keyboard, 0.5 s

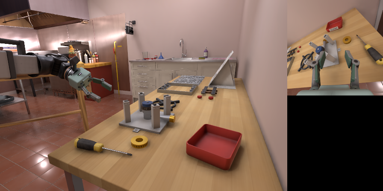R -161 153 577, 84 47 -27, -49 42 -77, 58. Base. Camera 311, -1 28 96, 100 4 0

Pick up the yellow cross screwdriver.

> a78 f45 s76 k25 q6 l11
